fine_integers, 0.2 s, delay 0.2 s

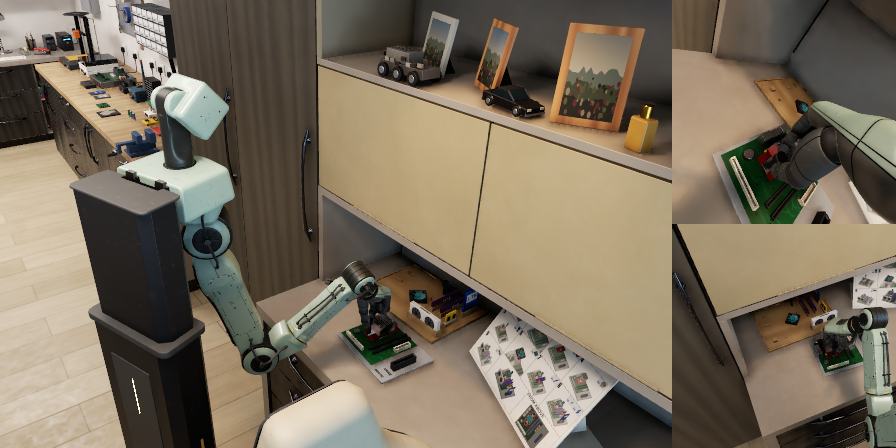R 489 -222 88, 0 0 -100, 100 7 0, 8, tips 19 36 149, 22 72 150, 8 54 84, -13 51 75. Base. Camera -702 -895 1148, 73 49 -47, 56 -83 1
48887,-22213,8807,-21397,-22988,16,756,1910,3644,14879,2215,7205,14985,837,5414,8405,-1331,5076,7530,0,0,0

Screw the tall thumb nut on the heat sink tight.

48817,-22112,8883,-21389,-22975,31,1343,1213,3333,14840,2817,7590,14992,837,5410,8331,-1330,5075,7540,-3,1,-1
